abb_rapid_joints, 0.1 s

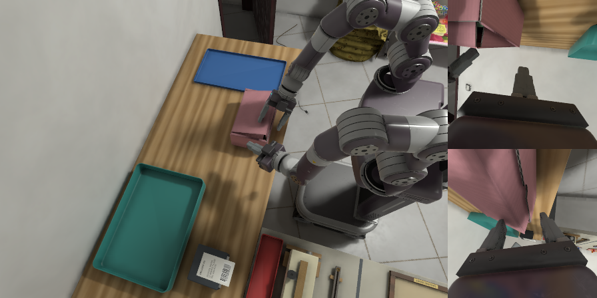R joints -17 21 35 102 -74 -30 0, 447 41 134, 28 58 -76, -94 0 -34, 71. L joints 16 0 69 100 -43 -60 7, 483 177 174, 85 -37 -38, 40 92 0, 0. Torso joints 697. Base. Camera 357 572 1056, 22 -37 -90, -94 -32 -11
T_ROB_R: MoveAbsJ [-17.0,21.4,35.2,102.5,-74.1,-29.8,0.4], vmax, fine, tool0;
T_ROB_R: g_MoveTo 70.8;
T_ROB_L: MoveAbsJ [16.4,0.4,69.3,100.5,-43.0,-60.1,7.3], vmax, fine, tool0;
T_ROB_L: g_MoveTo 0.0;
Set_torso [696.6];
Set_base [0.0,0.0,0.0];

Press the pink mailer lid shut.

T_ROB_R: MoveAbsJ [-17.8,20.0,43.0,99.8,-63.6,-31.0,-11.3], vmax, fine, tool0;
T_ROB_R: g_MoveTo 70.5;
T_ROB_L: MoveAbsJ [18.4,-0.2,67.9,101.0,-45.6,-59.4,8.8], vmax, fine, tool0;
Set_base [0.1,0.0,0.0];
